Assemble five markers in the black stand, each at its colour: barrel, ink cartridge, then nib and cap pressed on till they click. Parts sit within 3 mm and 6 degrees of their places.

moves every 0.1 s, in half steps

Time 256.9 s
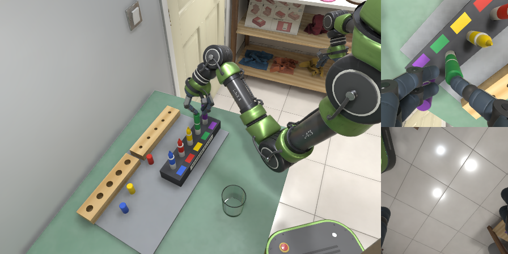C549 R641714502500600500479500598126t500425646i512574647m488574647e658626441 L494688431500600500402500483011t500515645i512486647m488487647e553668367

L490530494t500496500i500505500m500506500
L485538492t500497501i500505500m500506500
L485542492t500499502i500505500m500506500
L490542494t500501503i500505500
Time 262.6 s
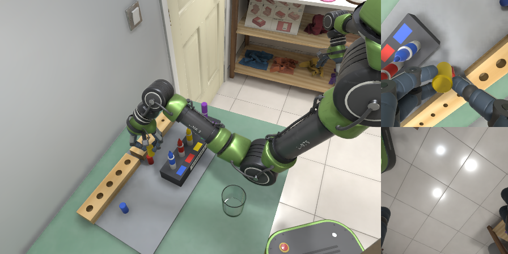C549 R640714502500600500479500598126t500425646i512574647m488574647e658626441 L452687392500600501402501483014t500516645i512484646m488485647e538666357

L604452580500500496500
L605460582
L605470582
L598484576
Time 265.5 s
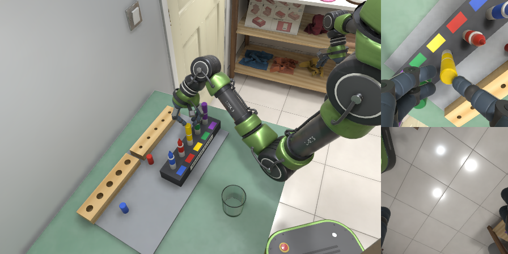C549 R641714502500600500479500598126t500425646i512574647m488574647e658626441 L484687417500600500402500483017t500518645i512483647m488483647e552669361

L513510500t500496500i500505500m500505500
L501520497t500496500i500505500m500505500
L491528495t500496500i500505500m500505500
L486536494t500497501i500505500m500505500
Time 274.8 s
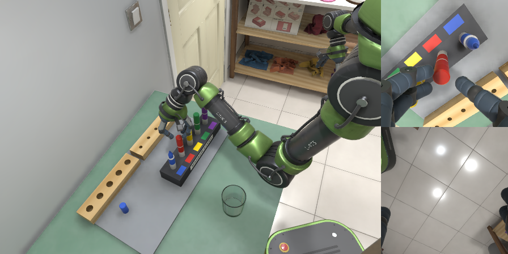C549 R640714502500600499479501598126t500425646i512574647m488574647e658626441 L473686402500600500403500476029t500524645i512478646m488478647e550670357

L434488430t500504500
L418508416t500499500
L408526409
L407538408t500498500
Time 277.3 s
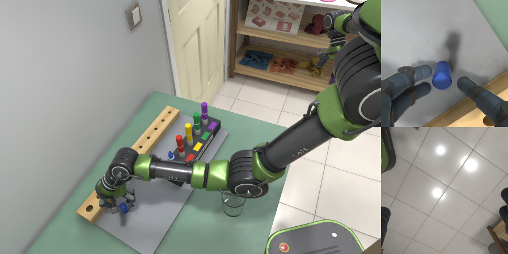C549 R640714502500600500479500598126t500425646i512574647m488574647e658626441 L423720354500600500403500476027t500523645i512478646m488478647e526662345

Lt500496500m500505500
Lt500496500i500505500m500506500
L502496499t500496500i500505500m500506500
L504482498t500496500i500505500m500506500
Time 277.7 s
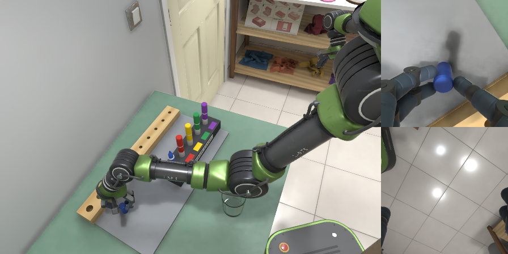C549 R640714502500600500479500598126t500425646i512574647m488574647e658626441 L423721354500600500403500476017t500518645i512483647m488484647e526662345

L504464500t500501500i500505500m500506500
L512436505t500498499i500501499m500502499
L521412514t500494498i500503499m500504498
L539394530t500489496i500504498m500505497
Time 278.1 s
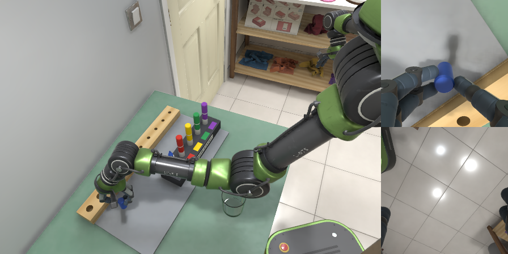C549 R640714502500600500479500598126t500425646i512574647m488574647e658626441 L425711355500600500403500476015t500518645i512485646m488486647e527663345

L556388546501500497500i500506498m500506497
L575392561m500507497
L586400569i500507498
L595412578
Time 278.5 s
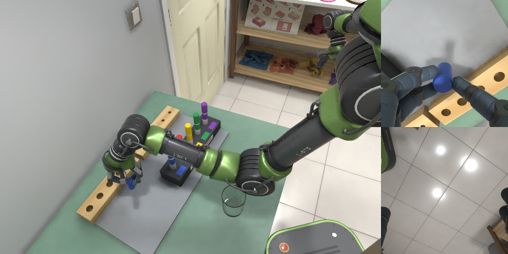C549 R641714502500600500479500598126t500425646i512574647m488574647e658626441 L436694365500600500403500476014t500517644i512485646m488486646e532665348

L601422582
L605434586500500496500
L608444587
L604458584
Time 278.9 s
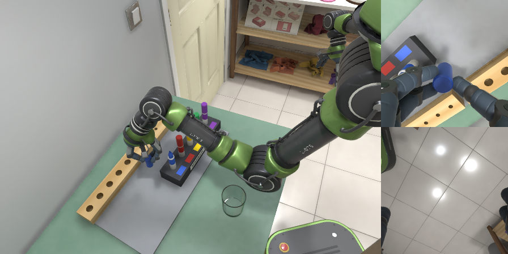C549 R640714502500600500479500598126t500425646i512574647m488574647e658626441 L453683379501600500403501476014t500517644i512485647m488486646e539667352

L597472579
L578486564501498497500
L558496545
L535500525501500497500
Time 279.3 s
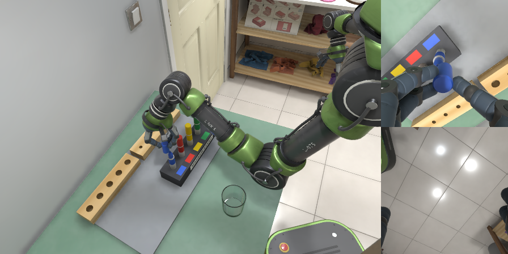C549 R641714502500600500479500598126t500425646i512574647m488574647e658626441 L465681389502600500403502475014t500517644i512485647m488486646e544669355

hold
hold
hold
hold
L503506501498500496500
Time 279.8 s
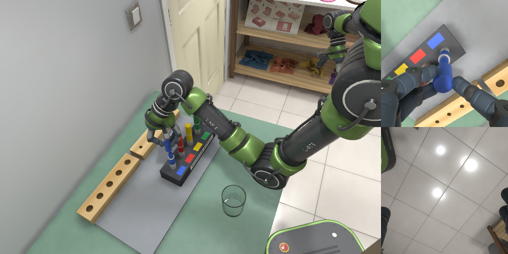C549 R640714502500600500479500598126t500425646i512574647m488574647e658626441 L466682390503600500403503476014t500517644i512485647m488486646e545669355

L505516502497500495500
L504532503
L503542501t500495499i500506498m500505499
L502546499t500498499i500502499m500502499
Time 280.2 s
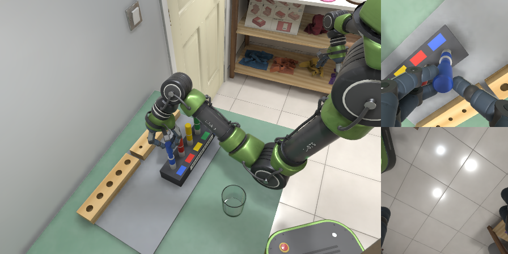C549 R640714502500600500479500598126t500425646i512574647m488574647e658626441 L466686391505600499403505476014t500517645i512485647m488486646e545669355

L504546498t500501500i500499500m500499500
L504534498t500502500i500498500m500498500
L504520498t500503500i500496500m500497500
Lt500503500m500497500
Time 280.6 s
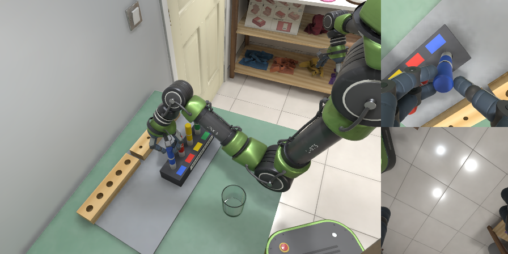C549 R640714502500600500479500598126t500425646i512574647m488574647e658626441 L466692391505600499403505476019t500519645i512483647m488484647e548670353

L502498499
L503482496501500506500t500501500i500498500m500496500
L504468498501500511500i500498500
L508466498501500511500t500501501
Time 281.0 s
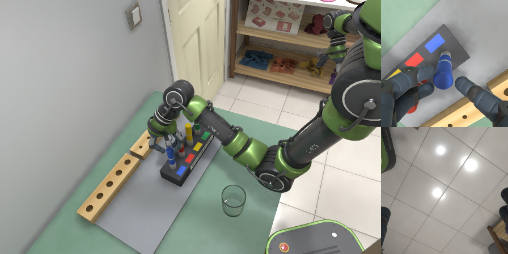C549 R640714502500600500479500598126t500425646i512574647m488574647e658626441 L466690391503600499403503476024t500521645i512480647m488480647e548670353

L513472500t500497501i500505500m500505500
L521484501i500505500
L526492503t500495500i500505500
L521502503t500494500i500505500m500506500
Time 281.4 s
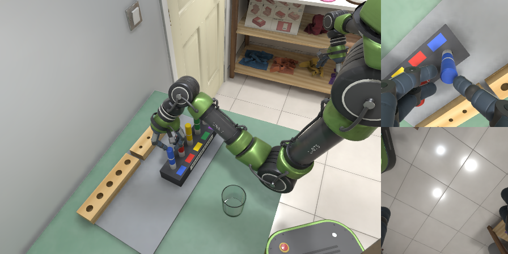C549 R641714502500600500479500598126t500425646i512574647m488574647e658626441 L469687391500600500403500476017t500518646i512483647m488484647e550671353

L513510500t500494500i500505500m500505500
L501520497t500494500i500505500m500505500
L492528493t500494500i500505500m500506500
L488536493t500495500i500505500m500506500
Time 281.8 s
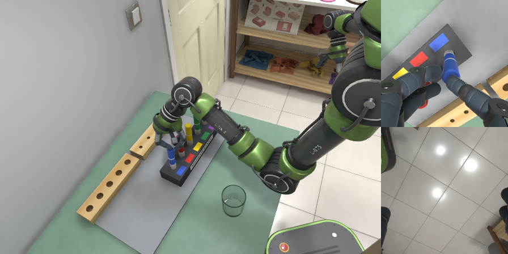C549 R641714501500600500479500598126t500425646i512574647m488574647e658626441 L469688391499600500403499476003t500509644i512489647m488490647e551671352

L488542493501500497500t500497501i500506500m500506500
L492540493t500499502i500506500
L497538495t500503502i500503498m500504498
Lt500501501i500507496m500508496
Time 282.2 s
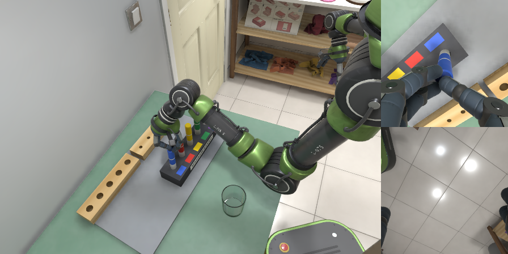C549 R641714501500600500479500598126t500425646i512574647m488574647e658626441 L467689391498600501403498476000t500502642i512489649m488490649e550671352

Lt500499499i500510495m500511495
Lm500511495
Li500510496
hold
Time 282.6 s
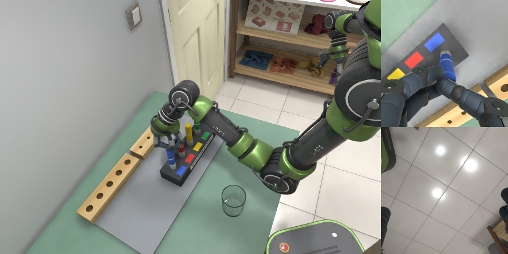C549 R641714501500600500479500598126t500425646i512574647m488574647e658626441 L467690391499600501403499476000t500498638i512492646m488493646e550671352

L500520496t500505504i500505498m500506498
L500500496t500513507i500497500m500497500
L500482496t500521508i500488501m500487501
L498468496t500526507i500486501m500487500
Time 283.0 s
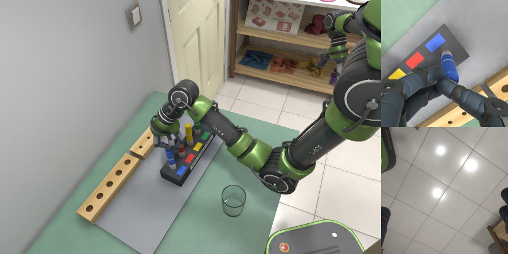C549 R641714501500600500479500598126t500425646i512574647m488574647e658626441 L468689391500600500403500476000t500502640i512489646m488491646e550671352

L491450495t500526506i500487501m500486501
L480430492i500492500m500491500
L461418488t500505500
L436416483t500508500i500489500m500489500
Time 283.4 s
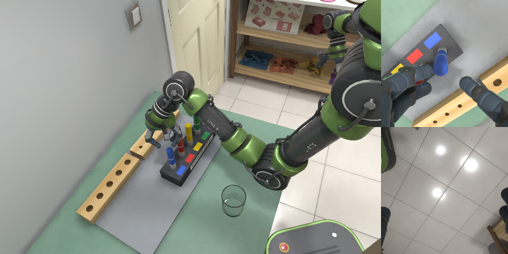C549 R640714502500600500479500598126t500425646i512574647m488574647e658626441 L464680390500600500403500476033t500527646i512477647m488477647e544669355

L419428480t500510500i500488500m500487500
L410448480t500509500
L419470480i500494500m500494500
L437486482
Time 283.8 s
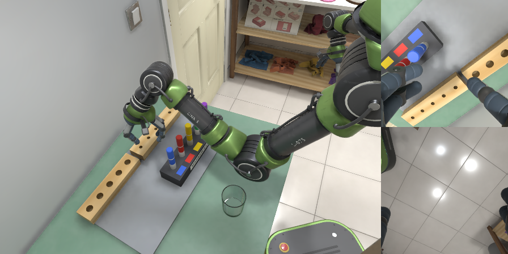C549 R640714502500600500479500598126t500425646i512574647m488574647e658626441 L451671387501600500403501476053t500536646i512466647m488465647e532663359

L461496488
L480498492
hold
hold
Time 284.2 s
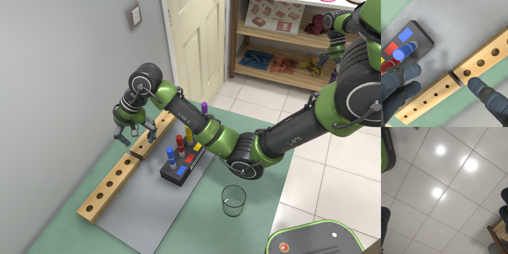C549 R640714502500600500479500598126t500425646i512574647m488574647e658626441 L445671386501600500403501476055t500537646i512465647m488465647e528661359

hold
hold
hold
hold
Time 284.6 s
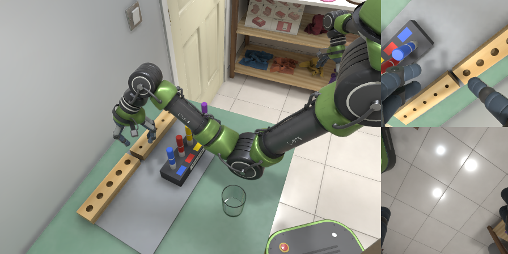C549 R640714502500600500479500598126t500425646i512574647m488574647e658626441 L445671386500600500403500476055t500537646i512465647m488465647e528661359

hold
hold
hold
hold
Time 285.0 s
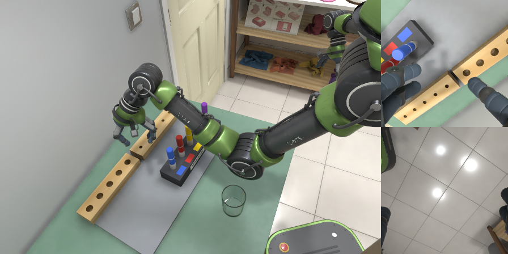C549 R640714502500600500479500598126t500425646i512574647m488574647e658626441 L445671386500600500403500476055t500537646i512465647m488465647e528661359

done
